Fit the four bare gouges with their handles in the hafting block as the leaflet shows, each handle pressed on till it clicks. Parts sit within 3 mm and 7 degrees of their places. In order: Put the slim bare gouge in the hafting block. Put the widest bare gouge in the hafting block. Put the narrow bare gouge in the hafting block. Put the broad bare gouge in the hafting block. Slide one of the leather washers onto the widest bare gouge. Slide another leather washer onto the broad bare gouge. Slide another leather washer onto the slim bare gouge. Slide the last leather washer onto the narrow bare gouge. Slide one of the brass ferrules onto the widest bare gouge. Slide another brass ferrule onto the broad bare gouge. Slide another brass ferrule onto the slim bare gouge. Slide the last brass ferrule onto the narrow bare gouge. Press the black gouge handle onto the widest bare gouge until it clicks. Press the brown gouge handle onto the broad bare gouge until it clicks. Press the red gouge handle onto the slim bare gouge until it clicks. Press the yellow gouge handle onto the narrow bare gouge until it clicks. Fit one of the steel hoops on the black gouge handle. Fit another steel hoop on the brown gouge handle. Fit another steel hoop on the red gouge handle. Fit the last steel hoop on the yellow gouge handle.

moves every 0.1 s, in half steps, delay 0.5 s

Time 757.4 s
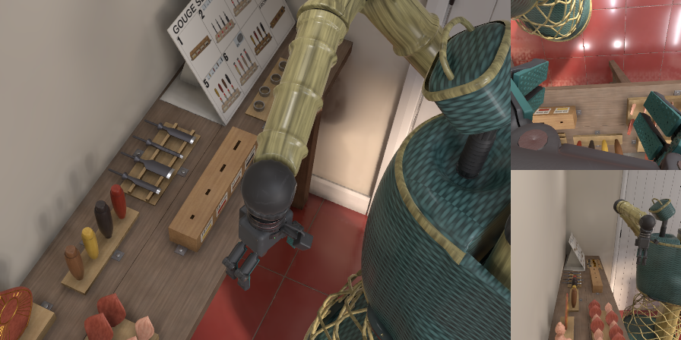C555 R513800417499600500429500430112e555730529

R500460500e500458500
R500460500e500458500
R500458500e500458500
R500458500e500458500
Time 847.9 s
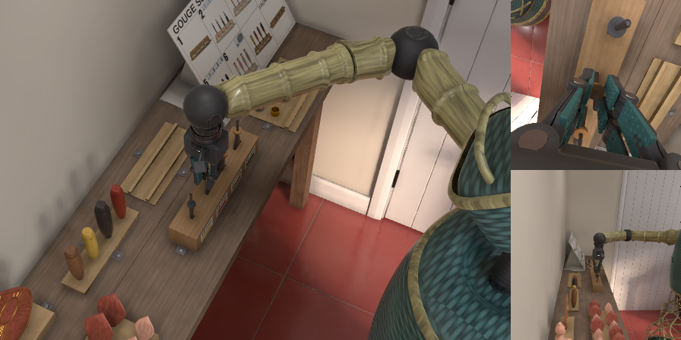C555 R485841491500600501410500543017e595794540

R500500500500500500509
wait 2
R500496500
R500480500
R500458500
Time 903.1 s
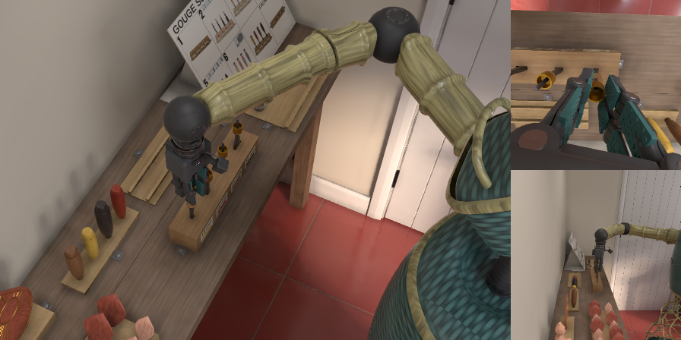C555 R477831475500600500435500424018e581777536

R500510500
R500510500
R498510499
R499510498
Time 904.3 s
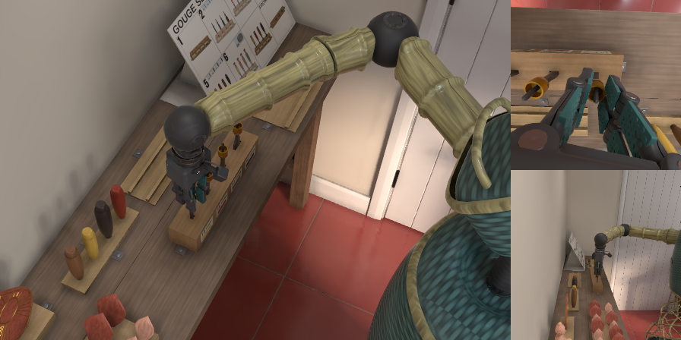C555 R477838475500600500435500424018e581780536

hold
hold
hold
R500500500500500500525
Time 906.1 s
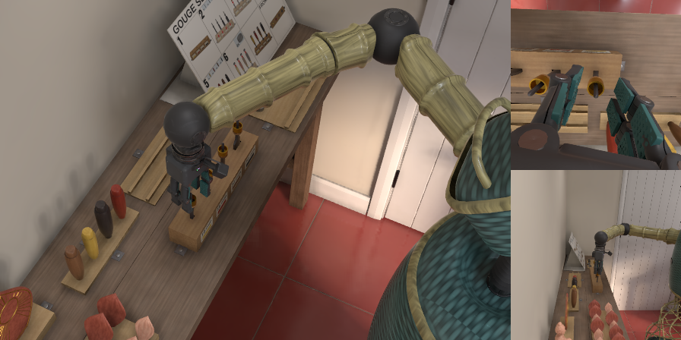C555 R477833475500600500435500424044e580777536

R403502493502486501500
R405508493501486502500
R406516494501486502500e432510443
R423524494501486502500e443518450
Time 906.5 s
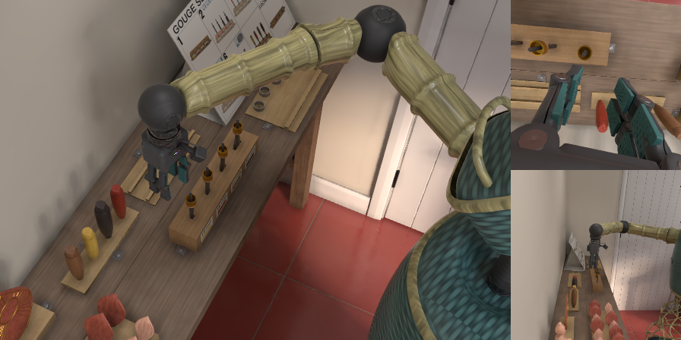C555 R466822474500600500439500421044e570772530

R445530496501490502500
R469522498501494502500
R488514499
R498504501
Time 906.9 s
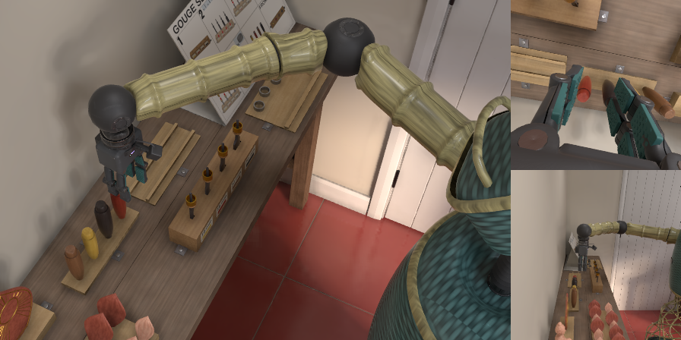C555 R443823473501600500449501414044e553771518

hold
hold
R501516488
R503534480
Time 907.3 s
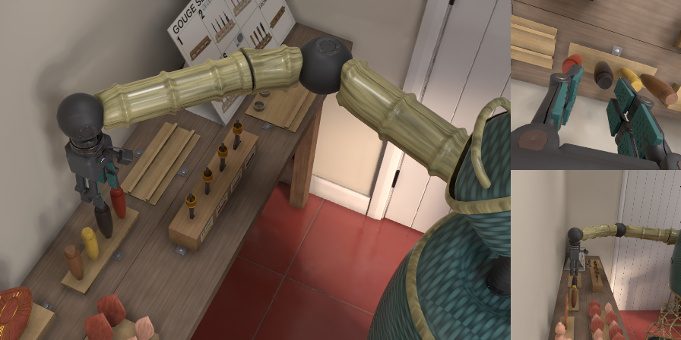C555 R430828472501600500456501410044e544774510

R503548482
R502552492
R501554498
R500552500
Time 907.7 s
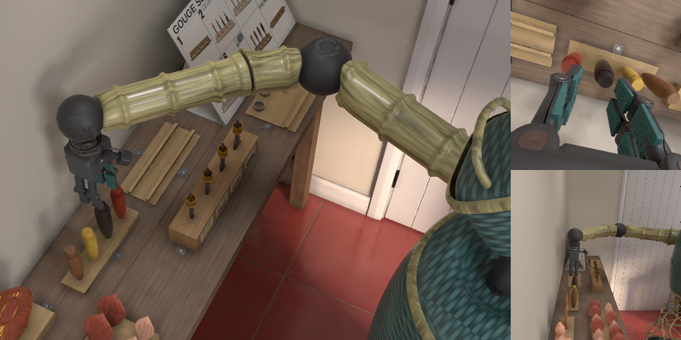C555 R430828472500600501456501410044e544774510

R501544498
R501530498
R500516500
hold
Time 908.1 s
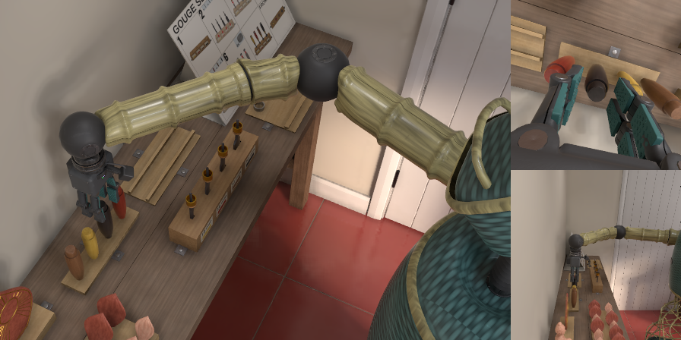C555 R430838469500600501456501410044e543779509

hold
R502498501500500500460
R502498501500500500460
R500500500500500500460
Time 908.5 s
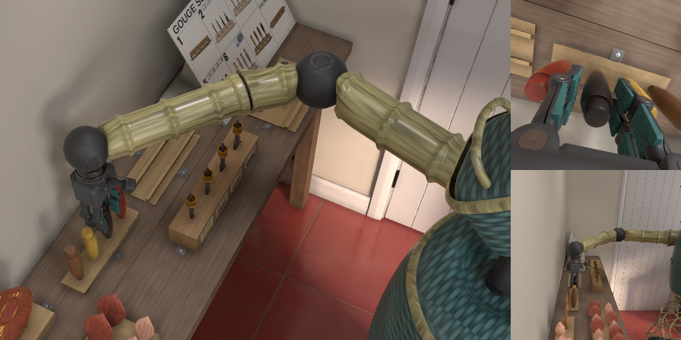C555 R430847468500600501456501410044e543783509

R498500499500500500470
R498498499
R501482498
R502460499e501488502
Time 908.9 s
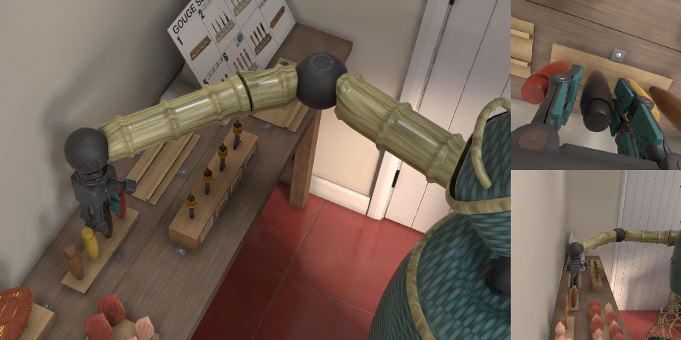C555 R430848469500600501456501410043e543784509

R502434501
R506418502
R531418508
R559430518
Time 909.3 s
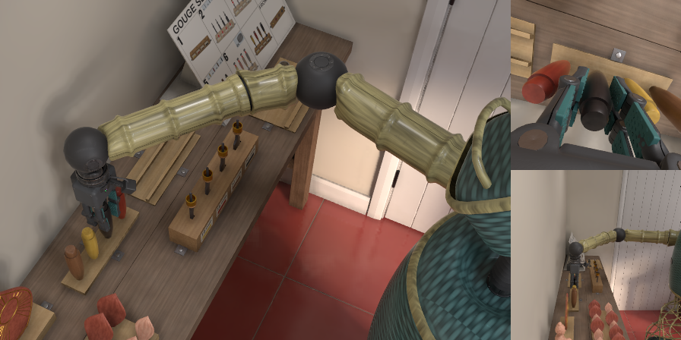C555 R430848469501600501456501410030e543784509

R578442527
R587452531
R586460542e576486557
R584466551e575494553
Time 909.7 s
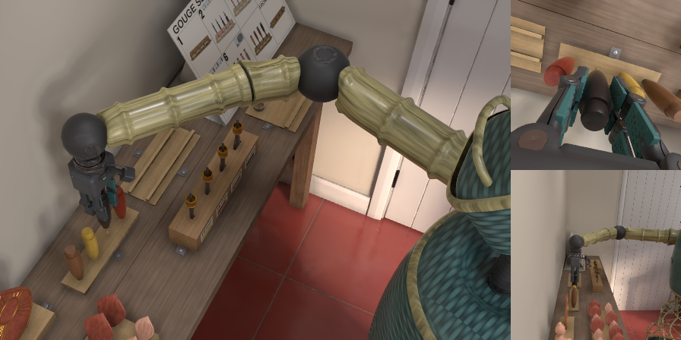C555 R431835469500600501456501410030e544778510

R579472560
R576476566
R572480571
R569480574e582498541
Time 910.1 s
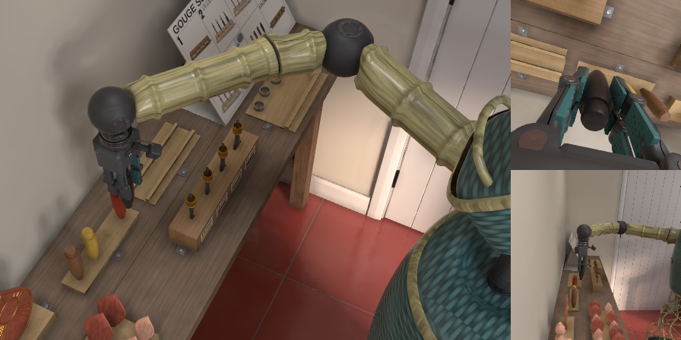C555 R446822474499600501456501410030e557770521

R569482576
R569484574
R569484574
R569482574e582500526
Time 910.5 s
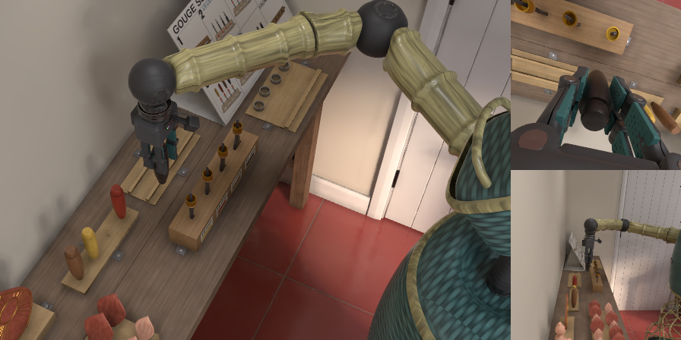C555 R464815486500600501456501410030e574768532

R567482576
R564484571
R555488558
R544496545
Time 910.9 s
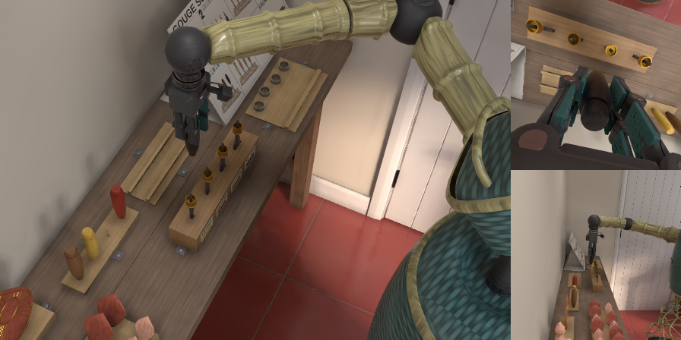C555 R479811502500600500456500410030e593767540

R526508528
R511518513e514518504
R505514505e506512502
Re502504501
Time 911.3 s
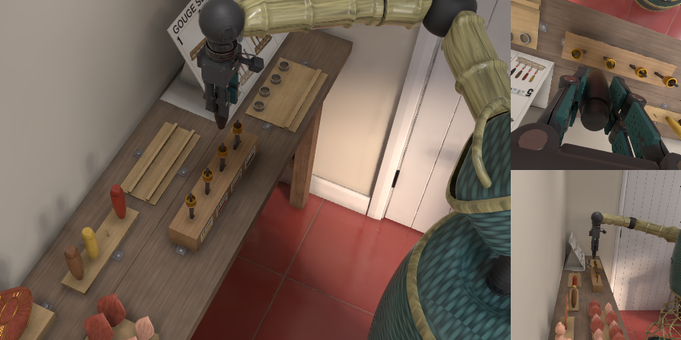C555 R494808519500600500456500410030e611766545

hold
hold
hold
hold
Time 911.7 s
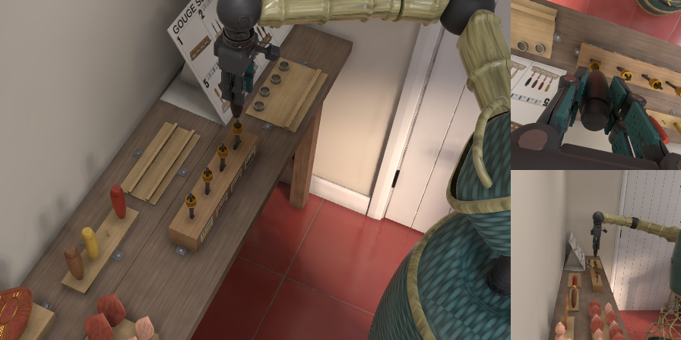C555 R501809525500600500456500410030e618767547

R499500498
R499502498
R499506498
R499508498
R500510500
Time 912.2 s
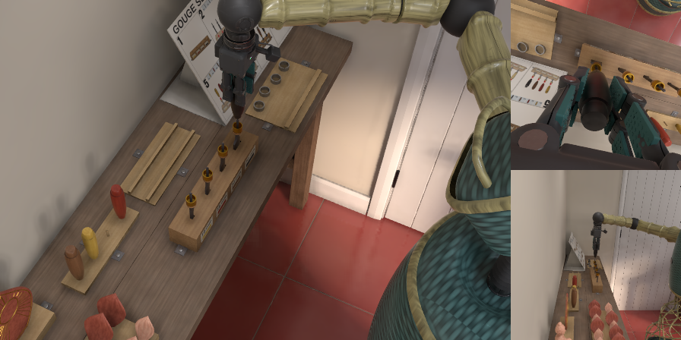C555 R501810526500600500456501410030e619768547

R500510500
R501510498
R501508498
R500508500
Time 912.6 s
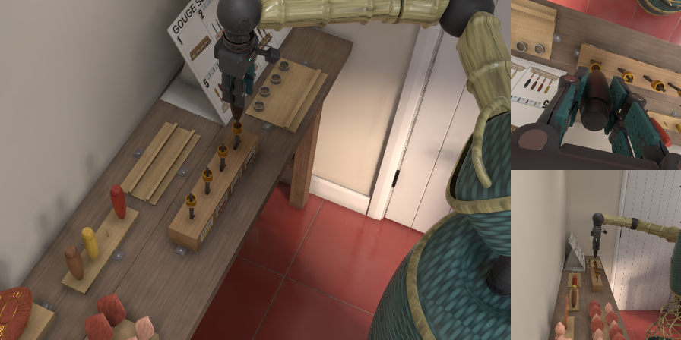C555 R501811525500600500456501410030e618768547

R498510499
R499510498
R499510498
R501510498
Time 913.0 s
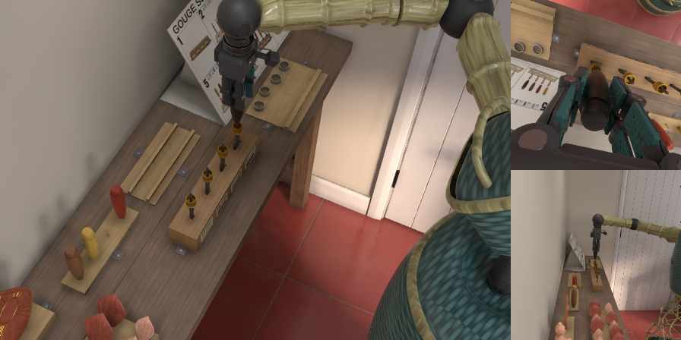C555 R501813525501600500456501410030e618769547

R500510500
R500508500
R500508500
R501510498
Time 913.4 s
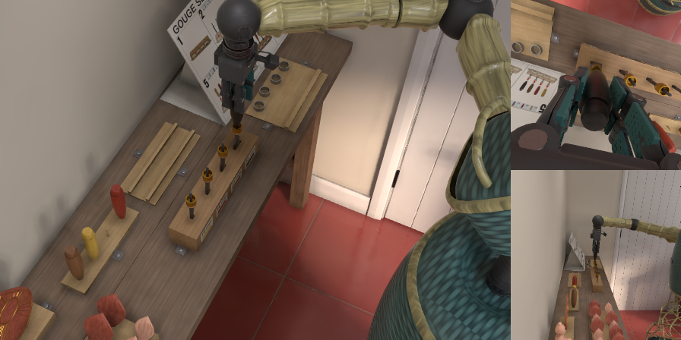C555 R501815526501600501456501410030e618770547

R501510498
R498510499
R498510499
R501510498
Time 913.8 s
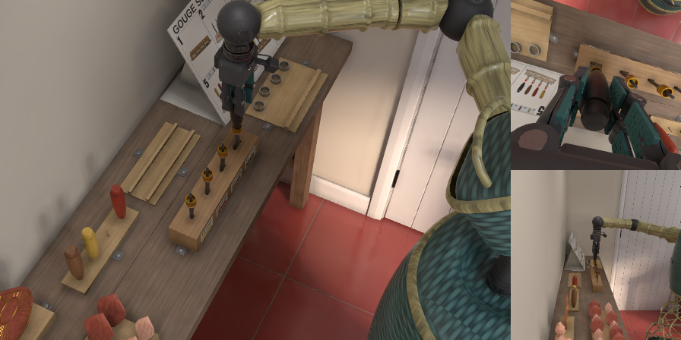C555 R501818526500600500456501410030e619771547

R501512498
R500512500
R498514499
R499500498
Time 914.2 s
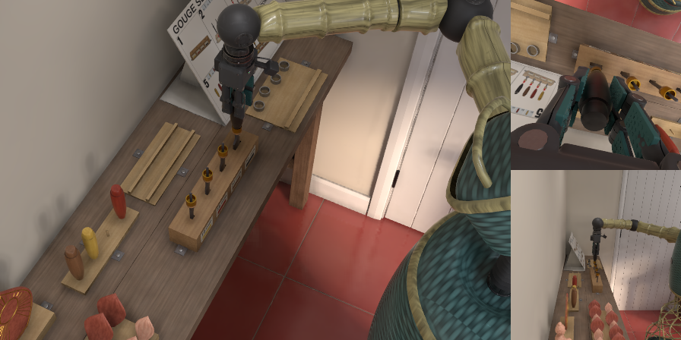C555 R501820526501600501456501410030e619772547

hold
hold
hold
hold
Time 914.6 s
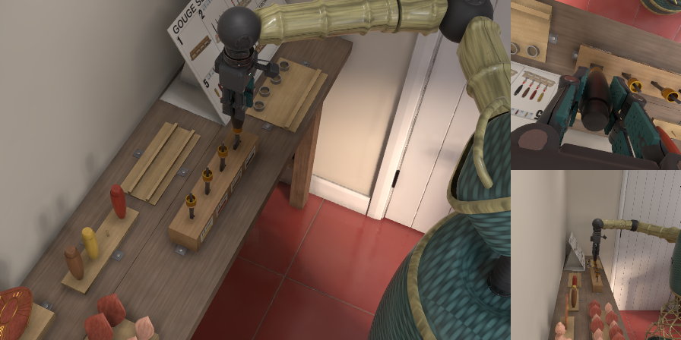C555 R501821526501600501456501410030e619772547

hold
R498500499498500501514
hold
hold
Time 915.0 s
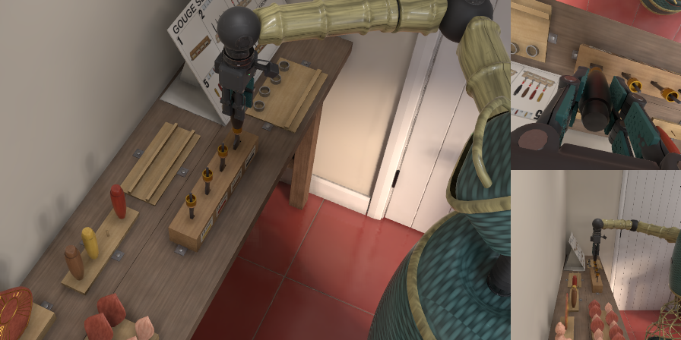C555 R501821526500600501456501410030e619772547

R501498498500500500500
R501492498
R500474500
R499452498
R493428494
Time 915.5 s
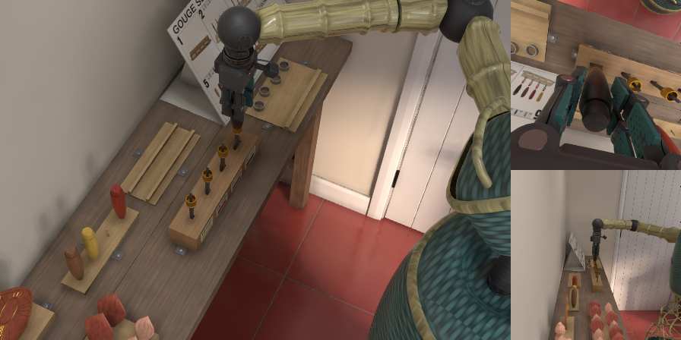C555 R501821526500600500456500410043e619772547

R482420483e475464493
R457438460e449472489
R435462439e422484483
R425482430
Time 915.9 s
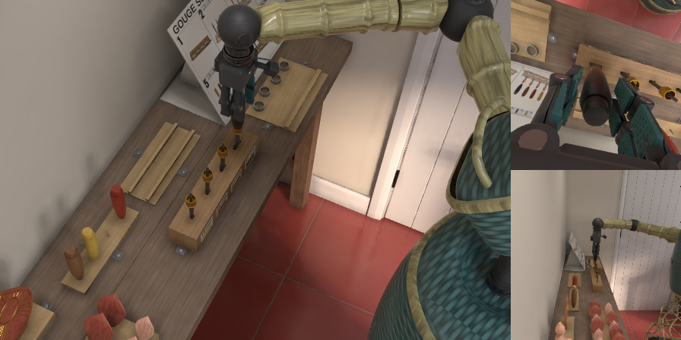C555 R501820525500600500456500410044e619771547

R424498426
R426510427
R428518427
R430526428e419510468
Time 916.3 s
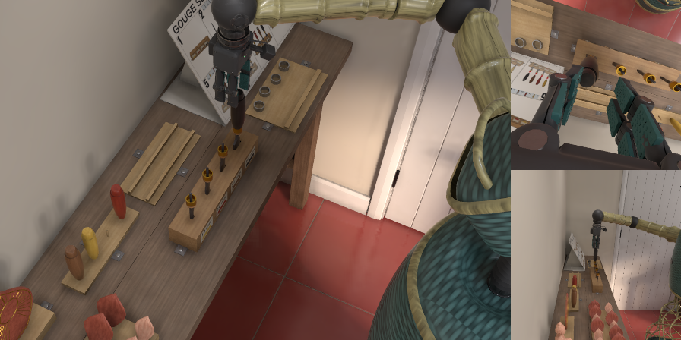C555 R497804521500600500456500410044e613764546

R430528428e424518467
R430530430e421516462
R430532428e422512459
R433532426e426516458
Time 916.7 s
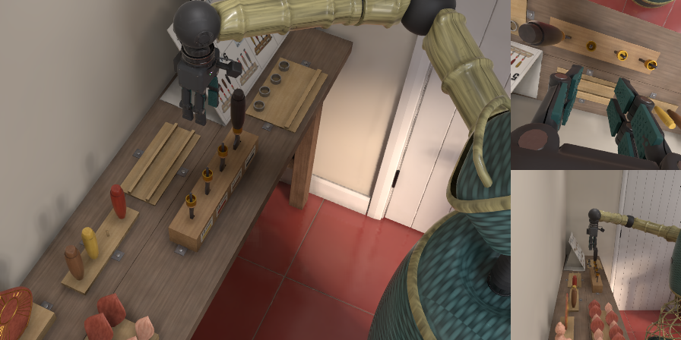C555 R480803506501600500456501410044e594762540

R432530428
R432530430
R430532428
R430532428
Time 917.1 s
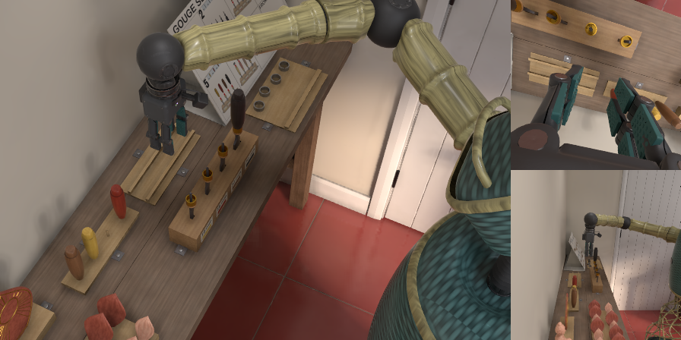C555 R464809490501600500456501410044e575764533

R432532430
R432532430e436522437
R432532430499500502500e437522434
R432532430e440522430
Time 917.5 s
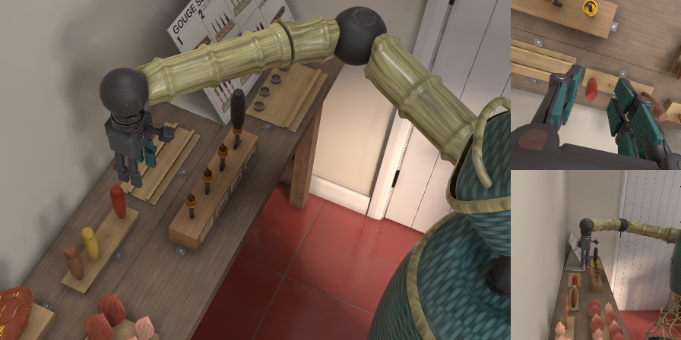C555 R449816474501600501456501410044e558767522

R438528436499498502500
R452524448
R468516467
R485506486
